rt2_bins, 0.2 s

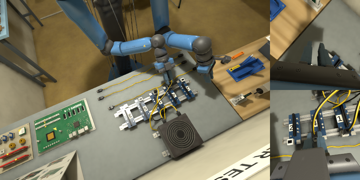R 499 113 83, 72 0 -69, 0 -100 0, 15. L 590 301 107, 45 27 -85, 52 -86 0, 20. Base. Camera 762 -170 777, -39 11 -91, 41 91 -7

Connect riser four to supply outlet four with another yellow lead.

0 128 128 121 128 126 128 255 128 128 128 128 128 128 202 128 128 128
